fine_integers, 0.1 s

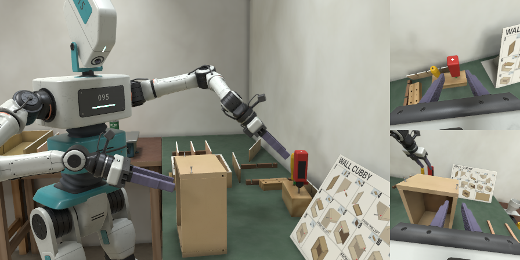R 564 -123 222, 66 67 -34, 71 -70 0, 40. L 673 360 224, 58 42 -70, 59 -81 0, 66. Base. Camera 1258 -880 577, -61 77 -20, 79 62 -2
56447,-12324,22177,-20837,-8778,-14640,3973,67342,36043,22445,-25675,-8321,-10704,6615,0,0,0

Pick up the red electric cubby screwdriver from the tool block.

56465,-12320,22155,-20849,-8764,-14623,3973,68640,37085,20944,-25726,-8211,-10724,6615,-2,1,1
